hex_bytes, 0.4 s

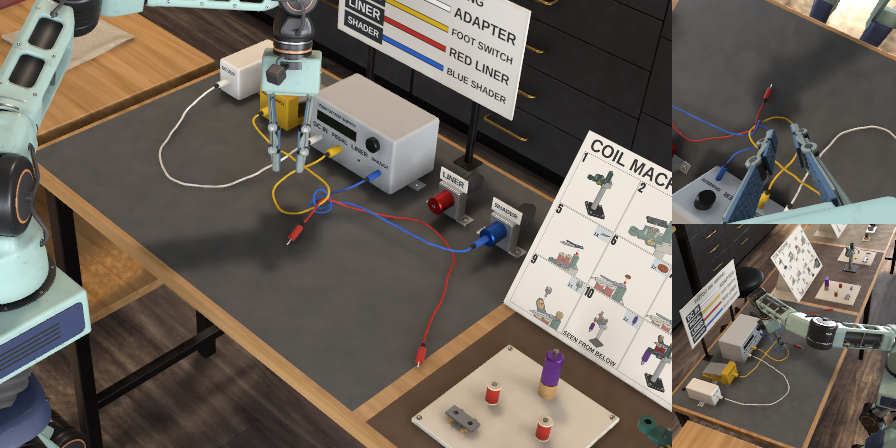R -32 1080 1538, -1 96 -26, -100 0 3, 26. Base. Camera 1175, 3 62 78, 100 -5 0

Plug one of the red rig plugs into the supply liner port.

A2D71F8F866B7E7E2BCFD800800800
